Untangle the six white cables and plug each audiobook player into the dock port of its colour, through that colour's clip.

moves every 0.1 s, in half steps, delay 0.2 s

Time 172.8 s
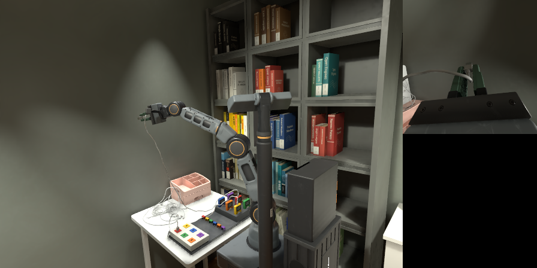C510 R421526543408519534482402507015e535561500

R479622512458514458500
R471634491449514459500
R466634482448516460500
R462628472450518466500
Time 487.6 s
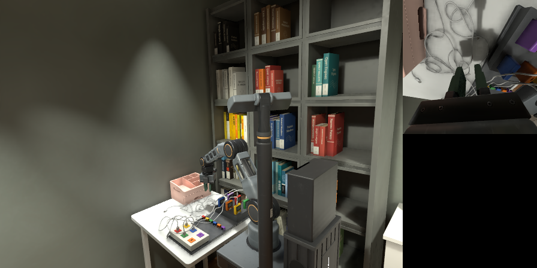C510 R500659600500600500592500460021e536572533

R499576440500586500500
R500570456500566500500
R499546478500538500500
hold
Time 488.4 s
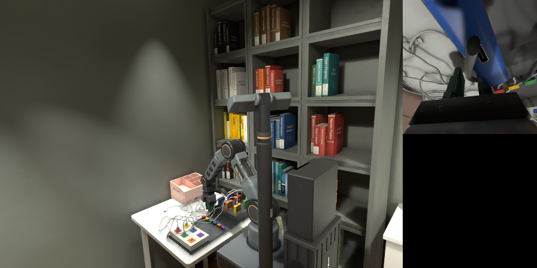C510 R500681582500600500534500406026e533572531

R494472508
R490446517500498500492
R493440530500486500500
R500458542500470500500
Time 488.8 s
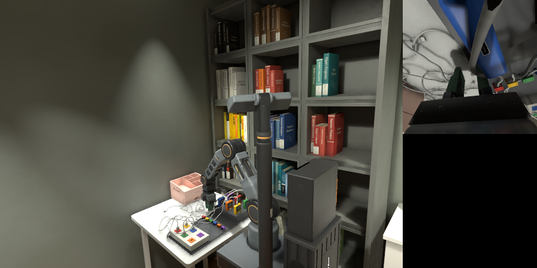C510 R499678583500600500535500406026e534572530

R513480557500450500500
R523494570500434500492
R529502575500428500500
R528504577500426500500
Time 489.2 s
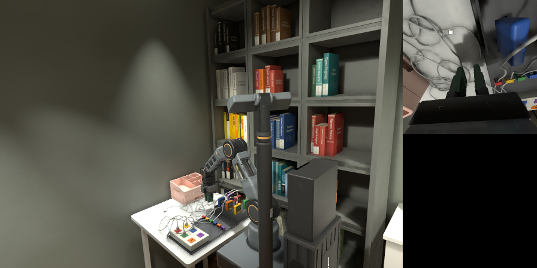C510 R500670592500600500558500418016e535571531

R527504574500424500500
R527506570500428500500
R521518554500444500500
R514532535500464500500
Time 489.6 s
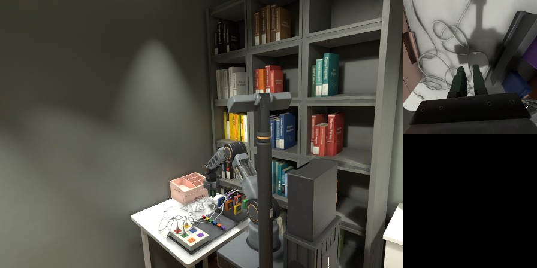C510 R506671608500600499591500459016e536578540

R505546518503482499500
R501548507
R500534500500500500500
hold
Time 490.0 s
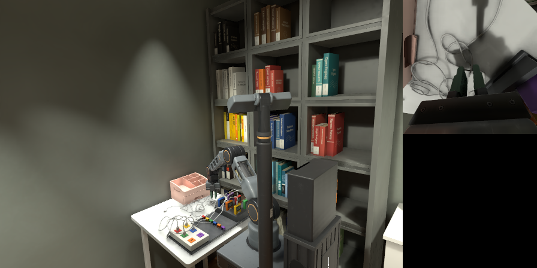C510 R508679615500600500598500481016e536585548

hold
hold
hold
R505512504
R511524510
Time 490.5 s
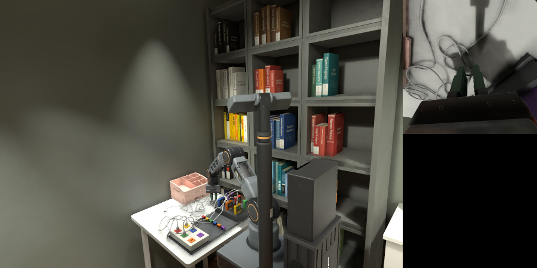C510 R508681615500600499598500481016e536586548

R509532509
R503528503
R500516500
hold
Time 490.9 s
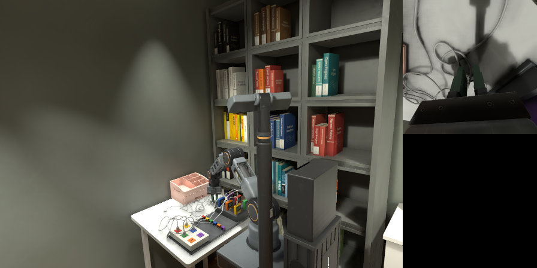C510 R510685616500600499598500481016e536589550

hold
R500500500500500500493
hold
hold
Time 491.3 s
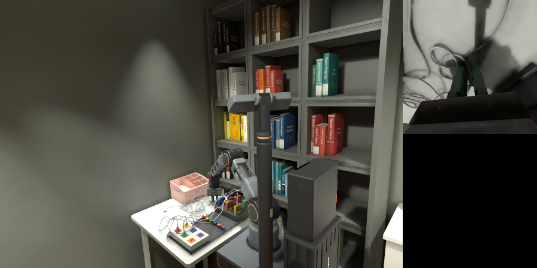C510 R510687616500600499598500481016e536589551

hold
R500500500500500500495
R500500500500500500497
hold
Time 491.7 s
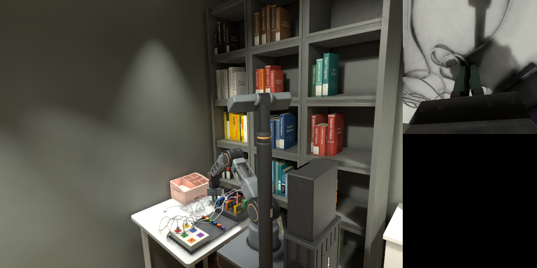C510 R510687616500600500598500481005e536589551

R500500500500500500497
hold
hold
hold
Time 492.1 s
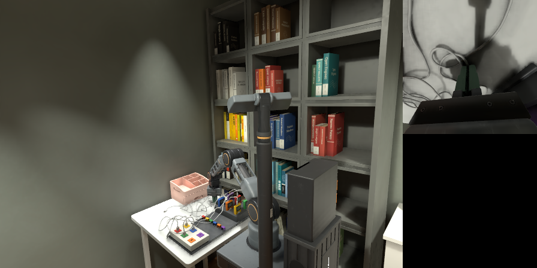C510 R510687616500600500598500481003e536589551

hold
R500490509
R499480517
R498474523
R498472523
R500468524496500500500
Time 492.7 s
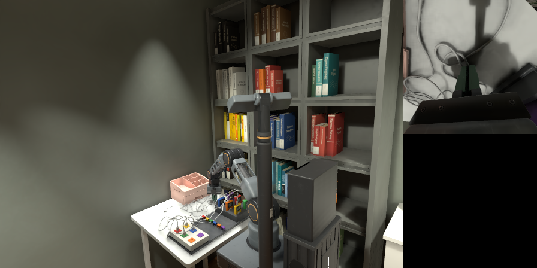C510 R510684618500600499598500481003e536590551

R499464522490500502500
R499464522488500503500
R498462519488500503500
R497458516
